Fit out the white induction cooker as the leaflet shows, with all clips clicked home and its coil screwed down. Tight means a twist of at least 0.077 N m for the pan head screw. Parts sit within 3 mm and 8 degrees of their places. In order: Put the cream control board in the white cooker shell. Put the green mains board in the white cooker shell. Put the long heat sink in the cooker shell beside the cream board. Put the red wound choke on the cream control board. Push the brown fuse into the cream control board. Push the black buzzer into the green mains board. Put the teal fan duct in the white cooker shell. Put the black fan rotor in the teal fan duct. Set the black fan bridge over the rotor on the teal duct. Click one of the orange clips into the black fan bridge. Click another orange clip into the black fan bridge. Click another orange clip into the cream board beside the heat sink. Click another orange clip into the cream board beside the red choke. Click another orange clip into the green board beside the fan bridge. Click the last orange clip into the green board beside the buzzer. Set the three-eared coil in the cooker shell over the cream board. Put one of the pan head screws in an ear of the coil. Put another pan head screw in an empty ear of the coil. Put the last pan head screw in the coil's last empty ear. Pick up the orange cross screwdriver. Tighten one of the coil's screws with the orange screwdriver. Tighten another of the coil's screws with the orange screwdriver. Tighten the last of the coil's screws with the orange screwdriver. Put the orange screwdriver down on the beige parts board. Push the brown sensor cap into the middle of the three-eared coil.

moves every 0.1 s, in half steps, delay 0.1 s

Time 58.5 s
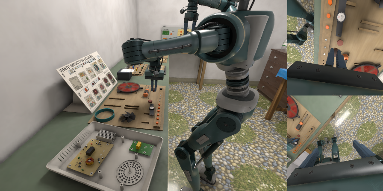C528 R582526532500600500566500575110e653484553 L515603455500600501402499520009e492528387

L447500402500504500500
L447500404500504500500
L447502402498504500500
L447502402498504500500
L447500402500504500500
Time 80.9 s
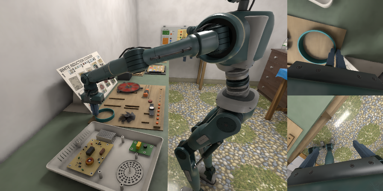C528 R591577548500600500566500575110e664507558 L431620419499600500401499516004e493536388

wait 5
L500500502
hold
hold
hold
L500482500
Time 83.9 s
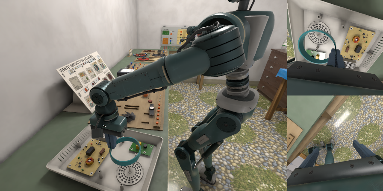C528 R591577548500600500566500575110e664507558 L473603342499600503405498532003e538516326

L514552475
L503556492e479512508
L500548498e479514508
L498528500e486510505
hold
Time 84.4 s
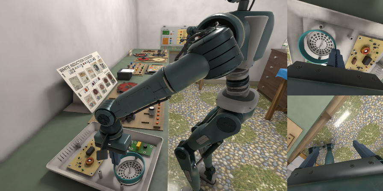C528 R591577548500600500566500575110e664507558 L476615337499600502406499533003e537517327

hold
hold
L502508500
L502518502
L500520502
L500516500
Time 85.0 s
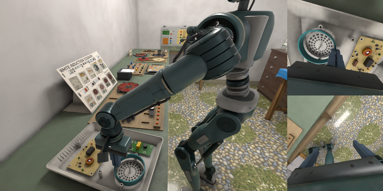C528 R591577548500600500566500575110e664507558 L476617337499600502406498533003e535518327

hold
L500502500
hold
hold
L500502500502502500512
hold
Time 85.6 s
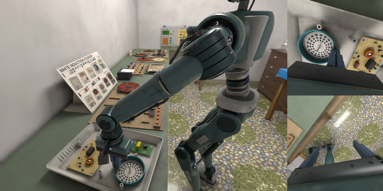C528 R591577548500600500566500575110e664507558 L476619337499600502406499533003e534518328

hold
hold
L500490500
L500472500
L501454508500500500539
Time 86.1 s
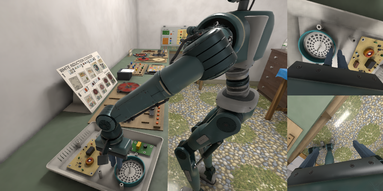C528 R591577548501600500566500575110e664507558 L476618337499600503406498534015e534518328

L502438520
L500444548
L502470582498502500500e494498503
L502492608e475508510
L501500616498504500500
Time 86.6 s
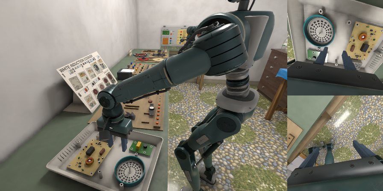C528 R591577548501600500566500575110e664507558 L476607350499600502406499535051e538515326

L500502614
L502502612500502500500
L502500612500504500500
L502500614
L503500616500502500500
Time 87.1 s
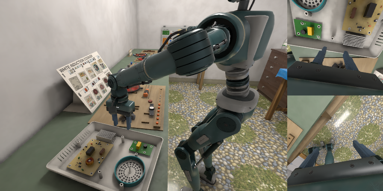C528 R591577548501600500566500575110e664507558 L476607380499600501407499537054e526518332

L502500612500502500500
L502500610500504500500
L502502606
L502512586500502500500
L500530548
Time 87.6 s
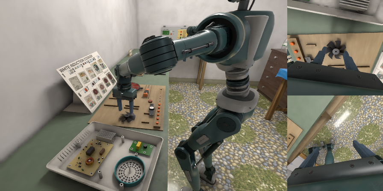C528 R591577548501600500566500575110e664507558 L477607409499600501408499540054e510522347

L501534516
L502520502
hold
hold
L498512498500502500492
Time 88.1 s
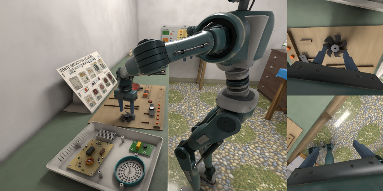C528 R591577548500600500566500575110e664507558 L477612413499600500408499540054e506525352

L498524496
L500528498e491502513
L500524500
L498512500500500500500
hold
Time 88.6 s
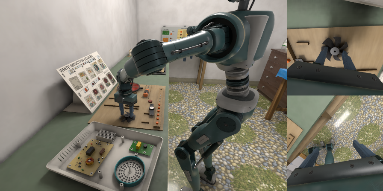C528 R591577548500600500566500575110e664507558 L477618413499600500409499540046e504525354

L500500500
L500500500500500500479
hold
hold
hold
hold
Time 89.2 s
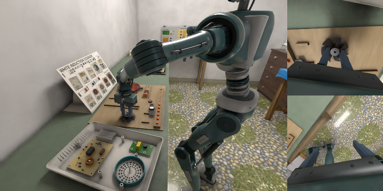C528 R591577548500600500566500575110e664507558 L477618412500600500409500540029e504525354

hold
L500500500500500500496
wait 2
L500484500
L500466500
L500442500
L501430494
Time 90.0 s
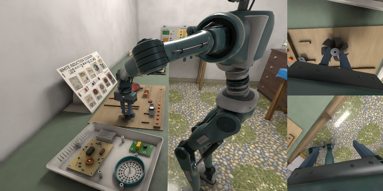C528 R591577548500600500566500575110e664507558 L477613412499600500409499541028e505524353

L505430469500502500500
L508442437500504500500
L512466413500506498500
L513488400500508498500
L513500396498508500500
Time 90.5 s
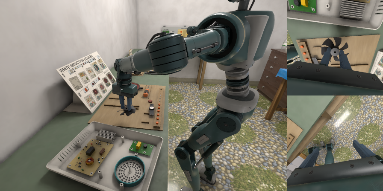C528 R591577548500600500566500575110e664507558 L479599398500600501410500544028e515520341

L514502394498506500500e571488447
L514502394500506500500e572492455
L513500396500506500500e571492461
L513500396500508500500e569492468
L515500396500508500500
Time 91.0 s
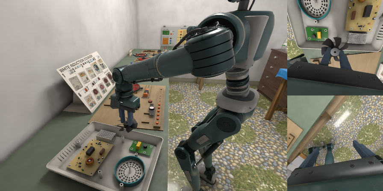C528 R591577548500600500566500575110e664507558 L482599371499600500413499549028e534517328

L514500394498506498500
L513500396498506500500
L513500396500508500500
L515502398500508500500e541496490
L510512417e528504493
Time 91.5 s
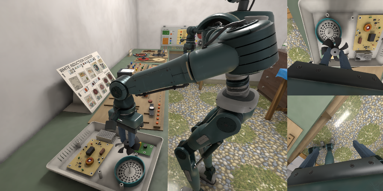C528 R591577548500600500566500575110e664507558 L486599343500600500416499555028e549514322

L507524443498504500500e510512497
L503536470
L501538488
L500524498
hold
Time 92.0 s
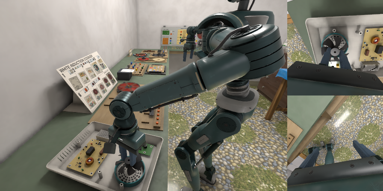C528 R591577548500600500566500575110e664507558 L488607332500600500418500557028e552515322

L500500502
hold
L500502500
L500510502502500500500
L500518502
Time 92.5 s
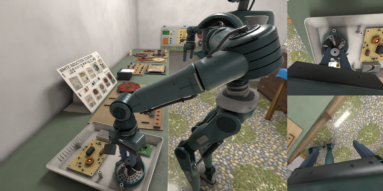C528 R591577548500600500566500575110e664507558 L488608332500600500418500557028e551516322

L500520502
L500518500
L500516500
L500516500
L500516500
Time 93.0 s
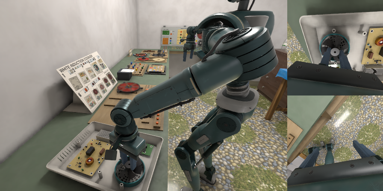C528 R591577548500600500566500575110e664507558 L488613333500600500418499557028e549517322

L500516500
L500516500
L500516500e498512498
L500510500e500508500
hold
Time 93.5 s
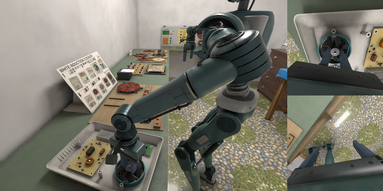C528 R591577548500600500566500575110e664507558 L488617333500600500418499557028e547518323

hold
hold
L500500500500500500512
hold
hold
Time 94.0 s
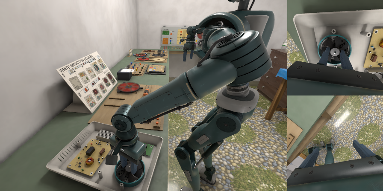C528 R591577548500600500566500575110e664507558 L488617333500600500418499557038e547518323

hold
L500498500
L500482500
L502466504500502500518
L506454522500506500500
L510454545500512500500
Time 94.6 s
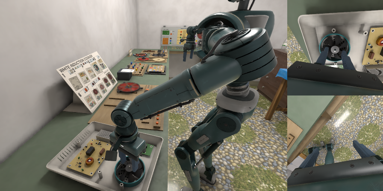C528 R591577548500600500566500575110e664507558 L488612333499600500418499558047e549517322

L519472575498522500500e506490499
L525490596498530498500e490498503
L526500608498532498500e474502506
L526500610498532500500e465498509
L527500614498532500500e453504514
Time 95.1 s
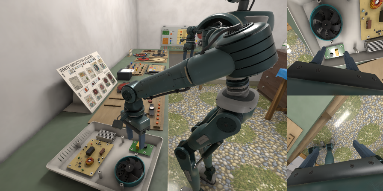C528 R591577548500600500566500575110e664507558 L493607356500600499434501575058e549515322

L526500612498532498500e442506519
L526500610498532498500e436514524
L526500610498532498500
L526500612498534500500
L526500612498532500500
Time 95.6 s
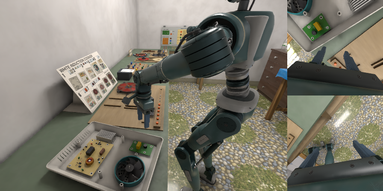C528 R591577548500600500566500575110e664507558 L500607386500600496459504591058e533517328

L528500612498532498500
L528500612498532498500
L526500612498532498500
L526500610500532498500e419518598
L526502608500532500500
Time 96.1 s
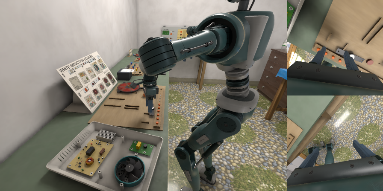C528 R591577548501600500566500575110e664507558 L508607415499600493488506599058e509523347

L523506598498530500500
L516522565498520498500
L507534530
L503528506
hold
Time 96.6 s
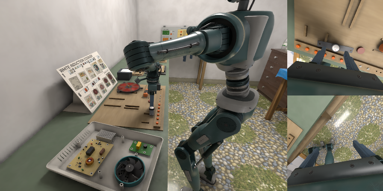C528 R591577548501600500566500575110e664507558 L512612433499600492506508600058e496528370

hold
hold
L500518498502500498492
L500534498502500496500
L500538498500500496500
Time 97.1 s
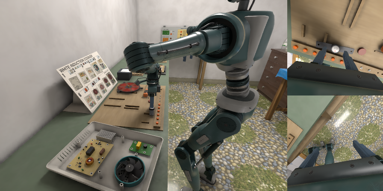C528 R591577548500600500566500575110e664507558 L512615432500600493505507600050e497529370

L498528500
L498516500
L500506500
hold
L502500500500500500478
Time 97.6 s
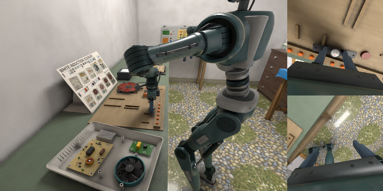C528 R591577548500600500566500575110e664507558 L511620432501600493505507600050e496531372

hold
hold
hold
hold
hold
L498482500500500500493
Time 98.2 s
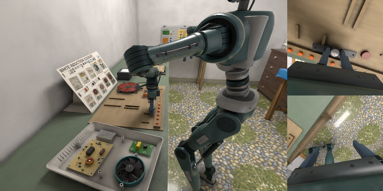C528 R591577548500600500566500575110e664507558 L512620432501600493505507600033e496531372

L498462500
L498438498500500500504
L499424492500498500500
L496436482500486500500
L493462470498474500500
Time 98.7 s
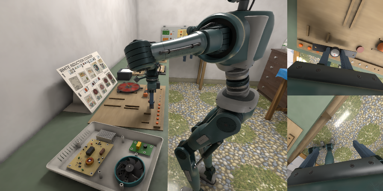C528 R591577548500600500566500575110e664507558 L511606431501600494504506600033e497527367

L490484461498466500500
L490494457498462500500
L490498455498462500500
L490500453498462500500
L490500453500462500500
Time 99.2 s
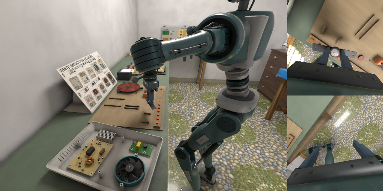C528 R591577548500600500566500575110e664507558 L509603421503600492472508596033e503524356

L490500453500462500500
L490500455498462500500
L490500455498462502500
L490500453498462502500
L490500453498462500500
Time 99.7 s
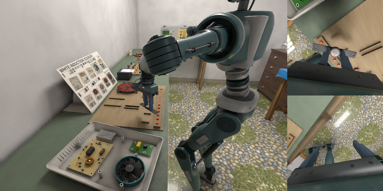C528 R591577548500600500566500575110e664507558 L506603408505600493440508580033e512522344

L490500455498462500500
L490500455498464502500
L490500453498462502500
L488500453500462502500e539496468
Re500496500 L488500455500462502500e542500472
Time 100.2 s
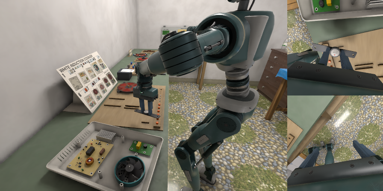C528 R591577548500600500566500575110e664507558 L503603396506600494416508554033e522519336

L490500455498462500500
L490500455498462500500
L490502453498462502500
L490500455498464502500
L490498455498464502500
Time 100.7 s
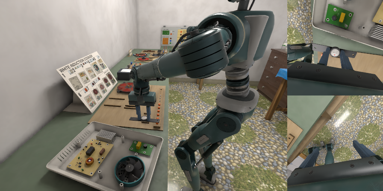C528 R591577548500600500566500575110e664507558 L501603384507600495403508522033e532518329

L488498453500462502500
L488500453500462502500
L488500453498462502500e531500487
L488500455498462502500e531502487
L490500455498462502500e529502489
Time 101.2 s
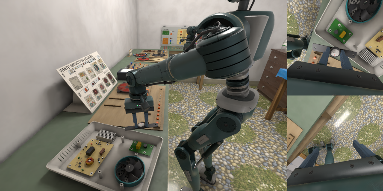C528 R591577548500600500566500575110e664507558 L497603372506600497401506488033e540516325

L490500455498462502500
L488500455498462502500
L488500453498462504500
L488500453498462504500
L488500455500464502500
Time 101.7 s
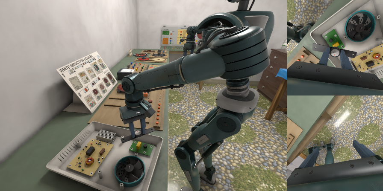C528 R591577548500600500566500575110e664507558 L494603359505600498411503454033e547516323

L488498455500464502500e522508494
L488498453498462502500
L490500453498462502500
L490500455498462504500
L488500455498462504500
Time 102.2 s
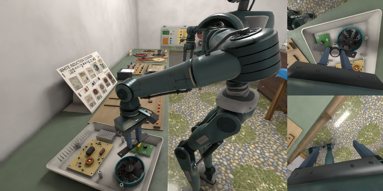C528 R591577548500600500566500575110e664507558 L491603347504600499432502427033e551517322

L488500453498462504500
L488500453498464504500e512508497
L490502457498464502500
L491514465500470502500
L492526475500480502500
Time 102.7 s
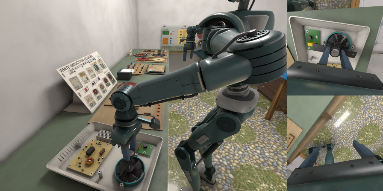C528 R591577548500600500566500575110e664507558 L489603335501600499461499408033e554518321

L497536486498490502500
L499538494
L500526500500500500500
hold
hold
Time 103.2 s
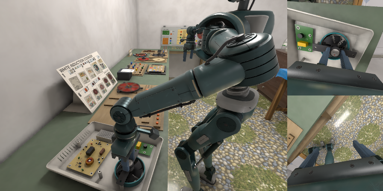C528 R591577548501600500566500575110e664507558 L488611333500600499467499406033e551519322

hold
L502508500
L502518500
L500518500502500500500e494508501
L498514500e496510502
L500508500e500508500
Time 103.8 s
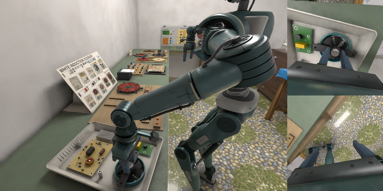C528 R591577548500600500566500575110e664507558 L488614333500600500467500406033e550520322

hold
hold
hold
L500502500500500500511
hold
hold
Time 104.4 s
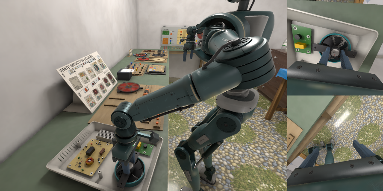C528 R591577548500600500566500575110e664507558 L488615333500600500467500406034e550521322

hold
L500496500
L500482500
L502466504500500498493
L511462527500508500500
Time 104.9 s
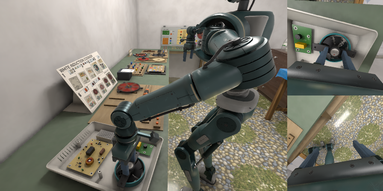C528 R591577548500600500566500575110e664507558 L488614333500600500467500406044e551520322

L519468552500518500500
L527482580500526500500e510492497
L533494599500532500500e500496500
L538500609500534500500e486500503
L538502609500536498500
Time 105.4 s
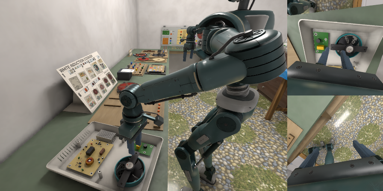C528 R591577548500600500566500575110e664507558 L493607348500600499451499413037e553517321

L538500609502536500500
L538500609502536500500e455504512
L538500607500534500500e443510517
L536500609500534500500e430510524
L538500609502536498500e419508536
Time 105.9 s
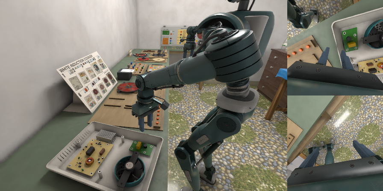C528 R591577548500600500566500575110e664507558 L503607377500600499425499433037e543518324

L538500609502536498500e412512546
L538500607500534500500
L538500609500536500500
L538500609502536500500
L538500609502536500500
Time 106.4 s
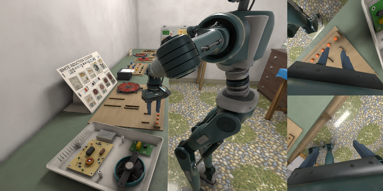C528 R591577548500600500566500575110e664507558 L514607406500600499408500461037e518521339

L538500607502534500500
L535504597502532500500e428510615
L522518564502520500500
L511532531500510500500
L505526508
